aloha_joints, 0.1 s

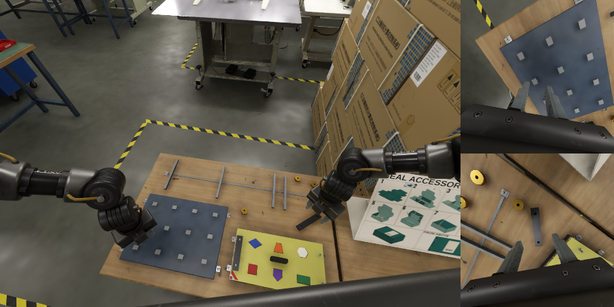R joints 68 50 -114 104 -53 -22 20, 388 -357 84, -1 0 -100, -87 -50 0, 59. L joints 73 37 -118 117 -60 -29 20, 355 255 110, 0 0 -100, 57 -82 0, 32. Torso joints 936. Base. Head -6 52. Camera 126 -7 817, 62 -6 -78, -10 -100 0
[1.267, 0.646, -2.066, 2.038, -1.045, -0.512, 0.348, 0.29, 1.193, 0.879, -1.981, 1.822, -0.932, -0.390, 0.343, 0.54, 0.936, 0.000, 0.000, 0.000, -0.100, 0.899]

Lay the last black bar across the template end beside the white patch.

[1.266, 0.646, -2.066, 2.037, -1.044, -0.513, 0.346, 0.29, 1.106, 0.845, -1.966, 1.717, -0.859, -0.394, 0.384, 0.32, 0.936, 0.000, 0.000, 0.000, -0.099, 0.900]
